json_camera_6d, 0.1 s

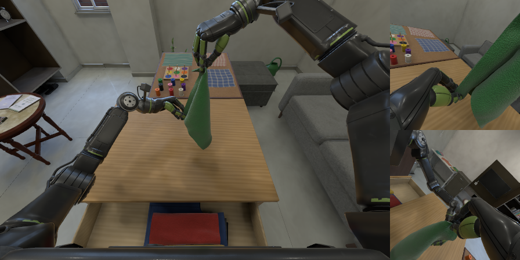R 24 -184 416, -28 64 71, -91 5 -41, 0, tips 14 44 124, 22 51 126, 4 43 123, -13 47 122, -27 49 109. L -44 -62 608, 77 59 26, -33 71 -62, 0, tips 19 -41 126, 22 -56 127, 8 -51 126, -12 -47 122, -28 -49 109. Base. Head 0 50. Camera 1333, 0 -64 -77
{"right": {"position": [0.024, -0.184, 0.416], "rotation": [0.298, 0.765, -0.571, -0.911, 0.050, -0.409], "gripper": 0.000, "thumb": [0.014, 0.044, 0.124], "index": [0.022, 0.051, 0.126], "middle": [0.004, 0.043, 0.123], "ring": [-0.013, 0.047, 0.122], "little": [-0.027, 0.049, 0.109]}, "left": {"position": [-0.044, -0.062, 0.608], "rotation": [0.548, -0.385, -0.743, -0.335, 0.713, -0.617], "gripper": 0.000, "thumb": [0.019, -0.041, 0.126], "index": [0.022, -0.056, 0.127], "middle": [0.008, -0.051, 0.126], "ring": [-0.012, -0.047, 0.122], "little": [-0.028, -0.049, 0.109]}, "base": [0.000, 0.000, 0.000], "head": [0.000, 0.873]}

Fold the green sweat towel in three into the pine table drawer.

{"right": {"position": [0.031, -0.181, 0.413], "rotation": [0.263, 0.771, -0.580, -0.916, 0.012, -0.400], "gripper": 0.000, "thumb": [0.020, 0.077, 0.105], "index": [0.018, 0.029, 0.115], "middle": [0.005, 0.037, 0.120], "ring": [-0.013, 0.048, 0.122], "little": [-0.027, 0.049, 0.109]}, "left": {"position": [-0.066, -0.066, 0.595], "rotation": [0.625, -0.339, -0.703, -0.317, 0.712, -0.626], "gripper": 0.000, "thumb": [0.021, -0.082, 0.104], "index": [0.019, -0.030, 0.115], "middle": [0.005, -0.039, 0.119], "ring": [-0.012, -0.047, 0.122], "little": [-0.028, -0.049, 0.109]}, "base": [0.000, 0.000, 0.000], "head": [0.000, 0.873]}
